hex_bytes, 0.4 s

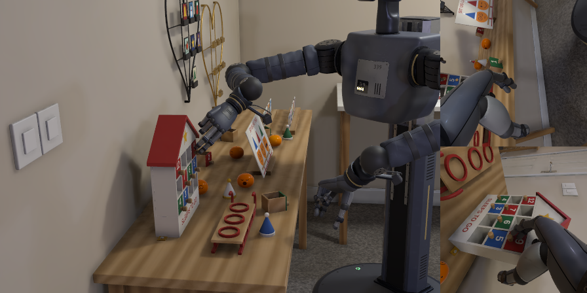R -68 474 1609, -71 69 13, -19 -1 -98, 72, tips 15 3 125, 24 90 126, 6 90 126, -10 40 66, -22 39 59. L 263 631 1388, -40 91 -14, 33 0 -94, 72, tips 15 -3 124, 24 -90 126, 6 -90 126, -10 -40 66, -21 -39 59. Base. Camera 667, -1 29 96, 100 4 0

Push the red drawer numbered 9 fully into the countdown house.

7C98038338008008003F580080080080080080080080C7FD8008008008008008008008008008008008003EE800800800800800800800800800800800800800800800800800800
